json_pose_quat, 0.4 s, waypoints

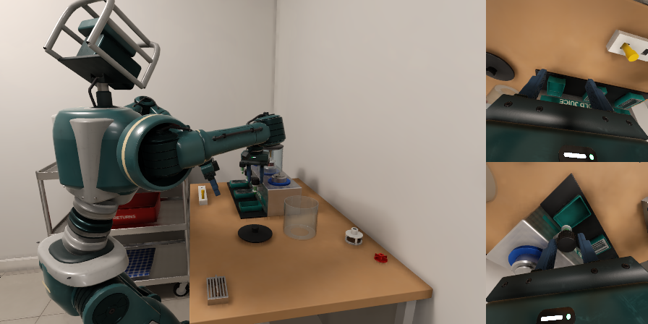R 570 -97 139, 8 4 -100, -44 90 0, 41. L 454 19 101, 26 -22 -94, 63 78 0, 76. Base. Camera -314 -783 504, 74 63 -25, 65 -76 0
{"right": {"position": [0.570, -0.097, 0.139], "rotation": [0.044, -0.225, 0.973, 0.012], "gripper": 0.041}, "left": {"position": [0.454, 0.019, 0.101], "rotation": [0.161, 0.329, 0.928, -0.059], "gripper": 0.076}, "base": [0.000, 0.000, 0.000]}

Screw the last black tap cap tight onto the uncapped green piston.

{"right": {"position": [0.569, -0.098, 0.138], "rotation": [0.000, -0.225, 0.974, 0.002]}, "left": {"rotation": [0.161, 0.332, 0.927, -0.063]}}
